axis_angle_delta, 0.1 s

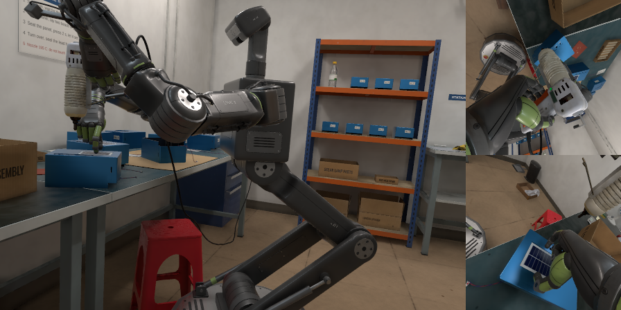R 491 18 822, -6 -3 -100, -2 100 -3, 40, tips 15 9 115, 15 84 115, 6 45 64, -10 43 57, -22 42 52. L 467 152 1060, -9 -100 3, 6 2 100, 50, tips 15 -14 125, 21 -80 126, 4 -79 126, -13 -79 122, -27 -89 109. Base. Camera 312 1110 965, -21 -97 -12, -98 20 7

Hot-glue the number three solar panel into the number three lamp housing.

right position: 0.0 0.0 0.2; gripper: 3.9; thumb: 0.0 0.1 -0.1; index: 0.0 -0.1 0.0; middle: 0.0 -0.1 0.6; ring: 0.0 -0.1 0.5; little: 0.0 -0.2 0.5
left position: 0.0 0.0 0.1; rotation: -0.98 0.18 -0.11 0.2; gripper: 3.5; thumb: 0.0 -1.1 -0.1; index: 0.0 0.8 -0.1; middle: 0.0 0.7 -0.1; ring: 0.0 0.2 0.0; little: 0.0 0.0 0.0
base: 0.0 0.0 0.0
